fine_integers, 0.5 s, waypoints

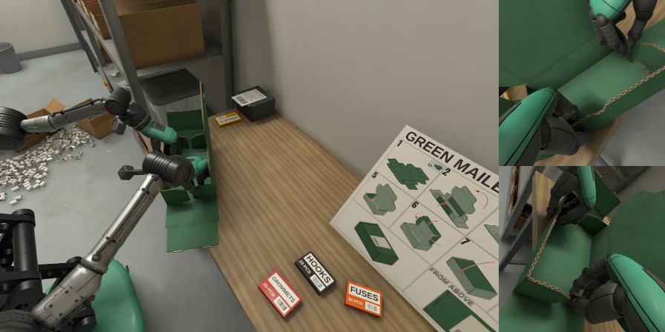R 550 -116 846, 13 -6 -99, 60 80 2, 0, tips 14 37 124, 26 48 123, 4 50 125, -11 43 56, -22 42 51. L 532 47 825, -11 -9 -99, -89 45 6, 0, tips 15 -39 124, 21 -51 126, 4 -52 124, -12 -50 122, -28 -49 109. Base. Camera 418 -568 1394, 40 58 -72, 83 -56 1
55049,-11644,84586,9433,28498,-309,0,1427,3726,12416,2563,4838,12328,363,4974,12527,-1053,4286,5607,-2210,4172,5064,53160,4675,82486,15711,-25544,332,0,1501,-3907,12449,2075,-5121,12580,407,-5175,12407,-1238,-5037,12230,-2818,-4873,10868,0,0,0

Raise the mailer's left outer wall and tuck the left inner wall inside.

55401,-11416,84457,9414,28549,-286,0,1650,6741,10990,1890,3504,11618,486,3704,11799,-1028,4268,5597,-2139,4092,5114,49603,3115,82448,18456,-23693,474,0,1895,-7181,10831,1910,-3273,11740,444,-4765,12203,-1111,-4341,11878,-2691,-4731,10848,-6,-1,0
